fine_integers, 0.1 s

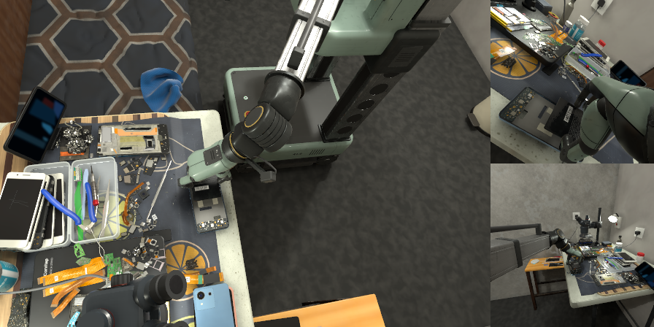R 487 562 29, 1 -1 -100, 100 5 1, 35, tips 15 13 112, 16 81 113, 6 44 63, -10 43 56. Camera 540 828 725, -20 -40 -90, -97 17 14
48658,56165,2934,21526,22743,3,3507,1530,1268,11250,1578,8150,11299,647,4401,6336,-1023,4261,5649

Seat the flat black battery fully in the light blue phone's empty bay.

48238,60146,2436,21403,23012,-9,2018,1570,2267,11104,1677,7171,11107,645,4403,6327,-1019,4183,5709
